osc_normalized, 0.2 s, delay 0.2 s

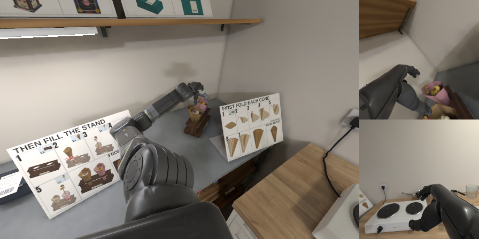R 380 -337 373, 35 74 -58, 91 -10 41, 63, tips 15 8 125, 24 85 125, 6 85 125, -10 41 66, -22 39 60. L 312 785 240, 36 43 -83, -53 -63 -56, 90, tips 15 6 125, 24 -99 125, 6 -99 125, -10 -40 66, -21 -39 60. Base. Head 75 36. Camera 13 85 615, 20 78 -59, 97 -25 0

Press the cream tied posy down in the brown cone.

[0.000, 0.000, 0.000, 0.000, 0.000, 0.000, -0.30, 0.000, 0.000, 0.000, 0.000, 0.000, 0.000, 0.000, 0.000, 0.000, 0.000, 0.000, 0.000, 0.000, 0.000, 0.000, 0.000, 0.002, -0.087, 0.000, 0.000, 0.000, -0.89, 0.000, 0.000, 0.000, 0.000, 0.000, 0.000, 0.000, 0.000, 0.000, 0.000, 0.000, 0.000, 0.000, 0.000, 0.000, 0.000, 0.000, 0.000, 0.000, 0.000]
